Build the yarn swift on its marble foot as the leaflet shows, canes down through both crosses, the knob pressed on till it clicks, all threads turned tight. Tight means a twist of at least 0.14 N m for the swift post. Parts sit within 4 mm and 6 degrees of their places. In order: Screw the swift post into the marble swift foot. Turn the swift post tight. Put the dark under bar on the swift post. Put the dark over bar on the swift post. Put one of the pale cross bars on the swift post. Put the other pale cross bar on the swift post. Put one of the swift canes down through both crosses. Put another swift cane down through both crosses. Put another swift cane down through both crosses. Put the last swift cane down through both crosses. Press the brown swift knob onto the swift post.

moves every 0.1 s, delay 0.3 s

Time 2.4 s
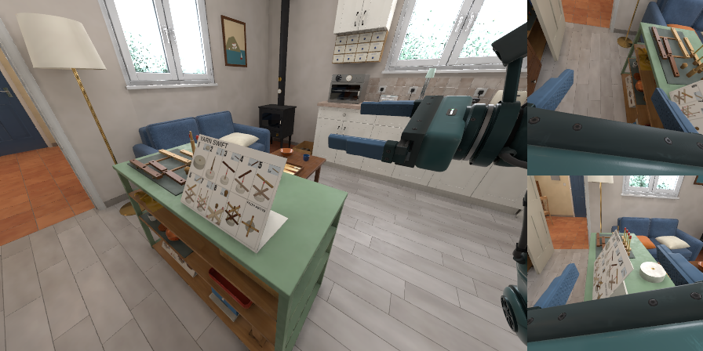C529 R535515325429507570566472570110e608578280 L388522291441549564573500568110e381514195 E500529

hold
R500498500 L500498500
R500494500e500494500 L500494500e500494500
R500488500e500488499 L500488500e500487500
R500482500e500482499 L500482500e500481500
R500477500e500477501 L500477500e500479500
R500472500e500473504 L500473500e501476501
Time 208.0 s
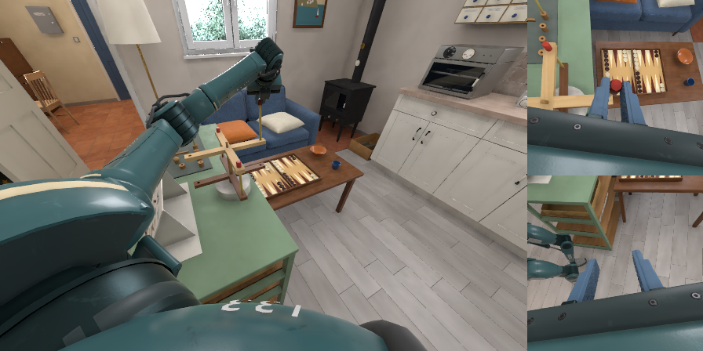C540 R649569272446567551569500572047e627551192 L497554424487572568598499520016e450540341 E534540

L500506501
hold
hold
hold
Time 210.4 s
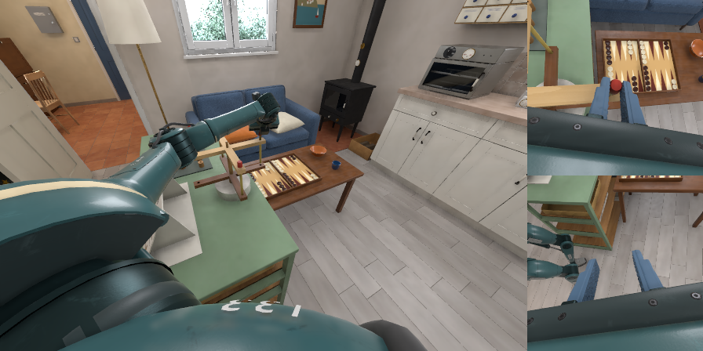C540 R649569272446567551569500572047e627551192 L496587425487572568598500519016e446554339 E534540

hold
hold
hold
L500500500500500500520
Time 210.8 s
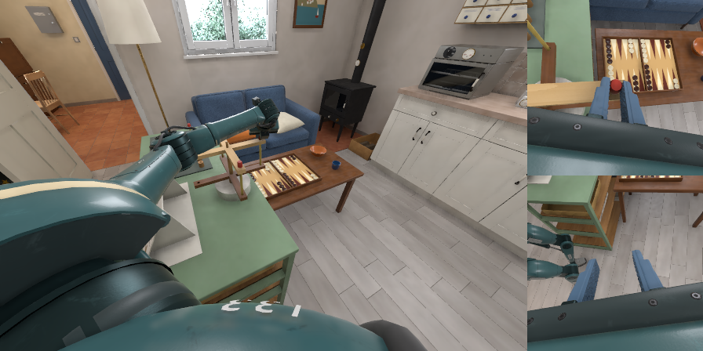C540 R649569272446567551569500572047e627551192 L496591425487572568598499519016e446556339 E534540

hold
hold
hold
hold
hold
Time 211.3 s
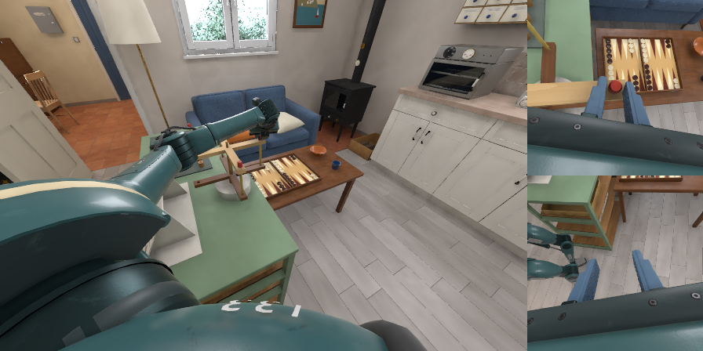C540 R649569272446567551569500572047e627551192 L496591425487572568598500519024e446556339 E534540

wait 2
L500493500
L499485501
L495472504
L490464509
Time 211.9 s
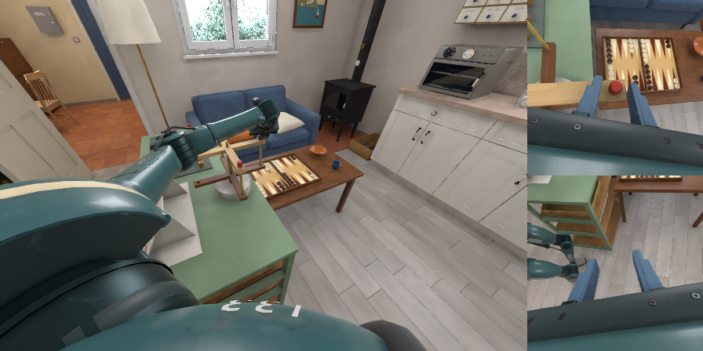C540 R649569272446567551569500572047e627551192 L496591425487572568598500519036e446556339 E534540

L480466513
L473474515
L476482514
L482487512
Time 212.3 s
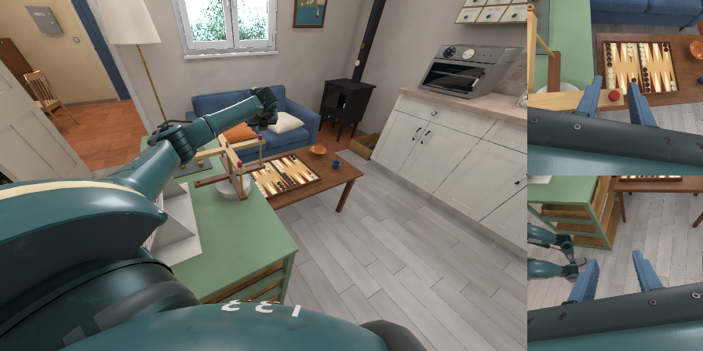C540 R649569272446567551569500572047e627551192 L494580427487572568598500519036e446552340 E534540

L492493506
hold
L500500500
hold
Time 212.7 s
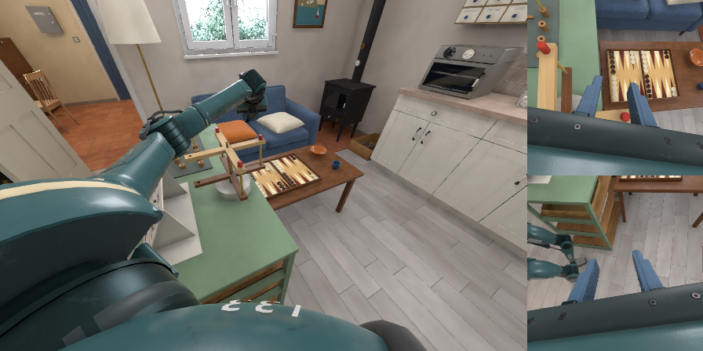C540 R649568272446567551569500572047e627551192 L485572433487572568598500519036e444547340 E534540

hold
B496501497
B490503493
B483506488
B476508483
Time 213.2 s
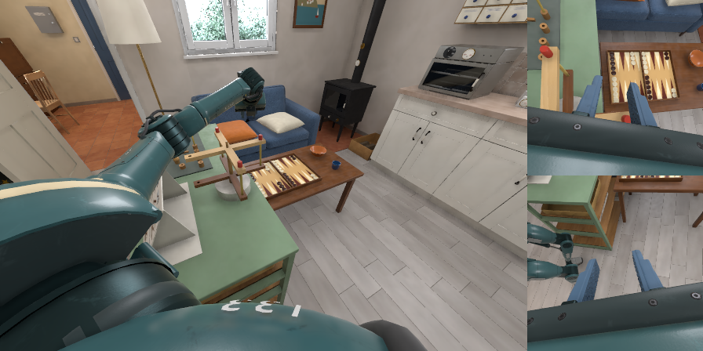C540 R649569272446567551569500572047e627551192 L484571433487572568598500519036e443547340 E534540

B468510478
B462512474
B457514470
B451516466
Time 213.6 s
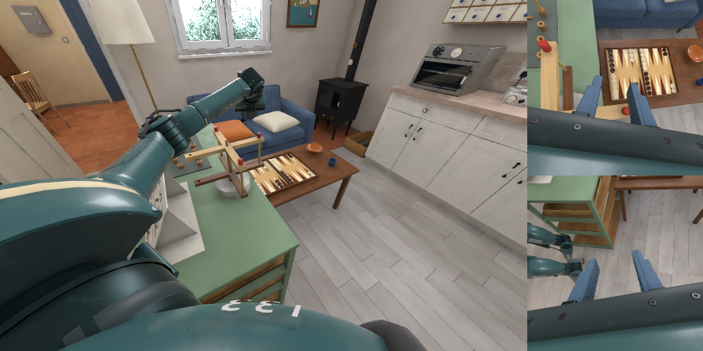C540 R649569272446567551569500572047e629551194 L484571433486572568598500519036e444547341 E534540

B447518463
B443520460
B439521456
B435522454
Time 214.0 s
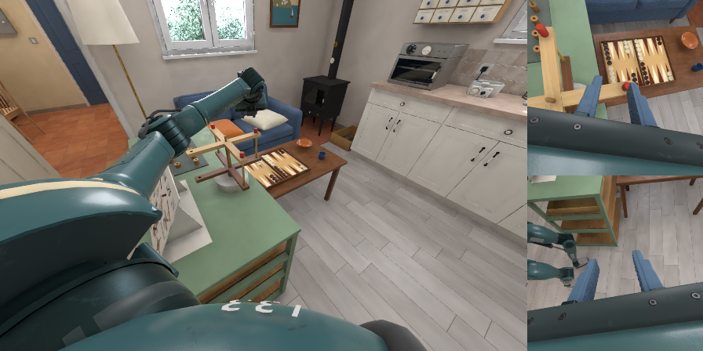C540 R649569272446567551569500572047e630551195 L484571433486572568598500520036e444547341 E534540

B433523453
B432524452
L499500500500500499500 B431524451
B431524451
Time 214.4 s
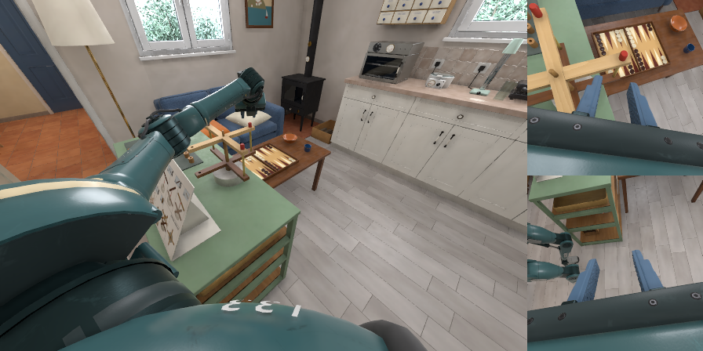C540 R649569272446567551569500572047e630551197 L484571433486572568598500520036e444547342 E534540

B431524452
B433523453
B435523454
B438522456
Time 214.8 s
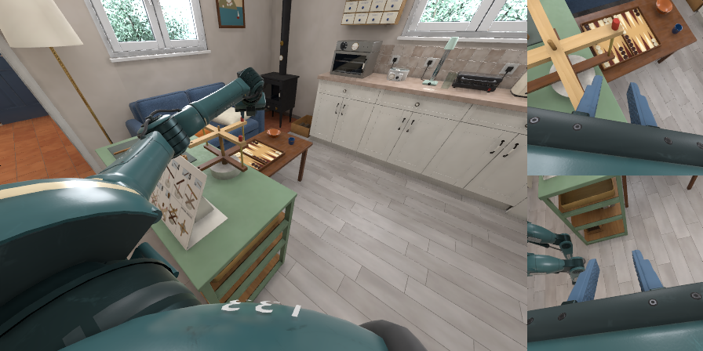C540 R649568272446567551569500572047e630551197 L484571433487572568598499520036e444547342 E534540

B442520459
B445518461
B450516465
B455515469
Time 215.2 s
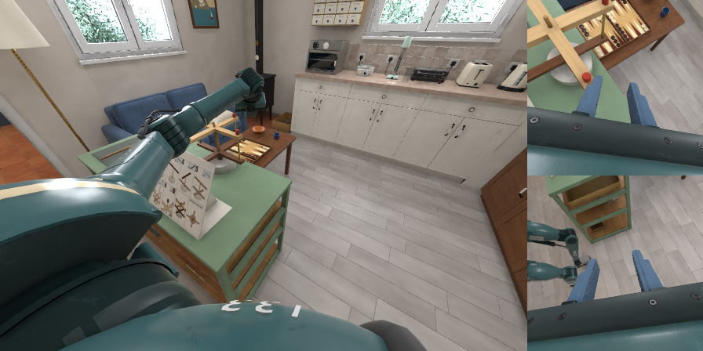C540 R649568272446567551569500572047e630551196 L484571433487572568598499520036e444547342 E534540

B461513472
B467511476
B474508481
B480506487
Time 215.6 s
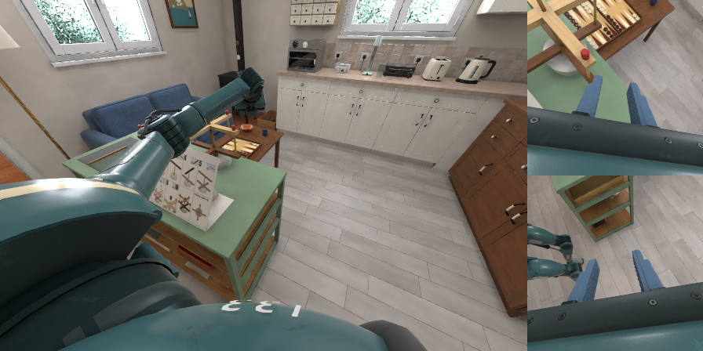C540 R649568272446567551569500572047e629551195 L484571433487572568598499520036e444547341 E534540

B487504491
hold
B499501499
B500503501
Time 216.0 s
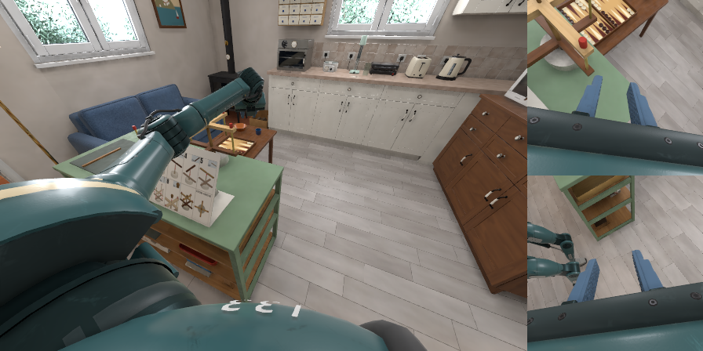C540 R649568272446567551569500572047e628551193 L484571433487572568598499520036e444547341 E534540

B499506500
B499510500
B499512500
B498515500
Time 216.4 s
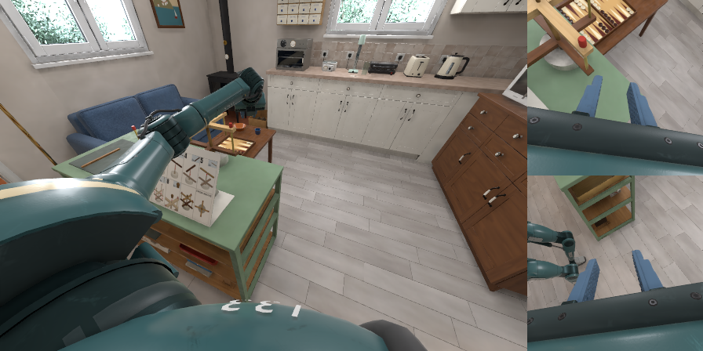C540 R649569272446567551569500572047e627551192 L484571433487572568598499519036e443547340 E534540

B498517500
B498520500
B498522500
B497524499
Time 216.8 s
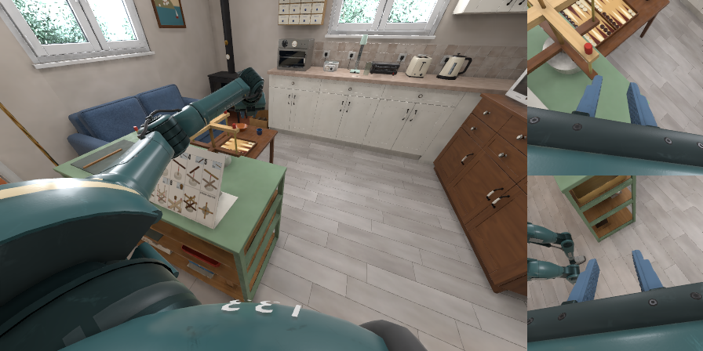C540 R649569272446567551569500572047e628551192 L484571433487572568598499520036e444547340 E534540

B497526499
B497529500
B497531500
B497532500
